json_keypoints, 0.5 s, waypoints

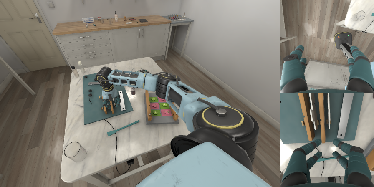R 556 -232 103, -1 0 -100, -43 -90 1, 27, tips 19 -22 131, 19 22 131, -19 22 131, -19 -22 131. L 359 372 475, 0 0 -100, -19 -98 0, 112, tips 19 66 131, 19 -66 131, -19 -66 131, -19 66 131. Base. Head -43 46. Camera 114 -54 654, 51 -48 -71, -68 -73 0
{"right": {"points": [557.4, -231.8, 223.0, 566.4, -210.9, 102.8, 546.1, -253.7, 103.2], "thumb": [18.9, -21.7, 131.5], "index": [18.6, 22.0, 130.7], "middle": [-18.6, 22.0, 131.4], "ring": [-18.6, -22.3, 131.1]}, "left": {"points": [359.2, 371.6, 594.5, 346.9, 307.1, 474.4, 371.9, 436.4, 474.6], "thumb": [18.6, 66.1, 131.0], "index": [18.6, -66.1, 131.0], "middle": [-18.6, -66.1, 131.1], "ring": [-18.6, 66.1, 131.0]}, "base": [0.0, 0.0, 0.000], "head": [-0.750, 0.795]}

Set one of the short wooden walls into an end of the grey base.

{"right": {"points": [565.2, -219.1, 205.0, 575.4, -198.1, 84.9, 555.4, -241.2, 85.0], "index": [18.6, 21.4, 130.6], "ring": [-18.6, -22.4, 131.1]}, "left": {"points": [358.6, 371.3, 594.7, 346.2, 306.8, 474.6, 371.2, 436.1, 474.8]}, "base": [0.0, 0.2, 0.000]}
